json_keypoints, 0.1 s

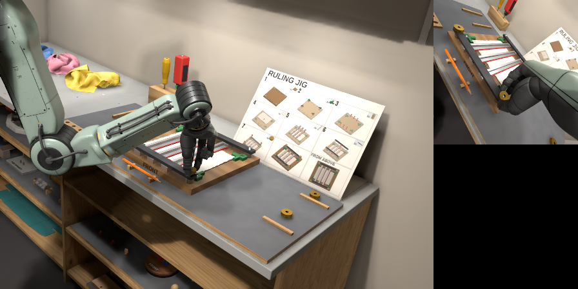R 454 -247 841, -2 0 -100, 90 44 -2, 25, tips 19 34 149, 31 77 150, 9 78 150, -13 48 80. Base. Camera -349 -937 1406, 72 55 -42, 65 -75 12
{"arm": {"points": [456.3, -246.6, 960.5, 434.2, -256.7, 840.9, 474.6, -236.8, 840.2], "thumb": [19.3, 33.6, 149.1], "index": [30.7, 77.1, 150.3], "middle": [8.5, 78.2, 150.2], "ring": [-13.3, 48.1, 79.7]}, "base": [0.0, 0.0, 0.000]}

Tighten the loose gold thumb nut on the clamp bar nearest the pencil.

{"arm": {"points": [455.5, -246.2, 961.0, 433.4, -253.3, 841.3, 473.7, -238.9, 840.7], "thumb": [19.7, 36.3, 148.6], "index": [30.6, 75.1, 150.1], "middle": [8.5, 76.9, 149.9], "ring": [-13.3, 48.1, 79.8]}, "base": [0.2, 0.0, 0.000]}
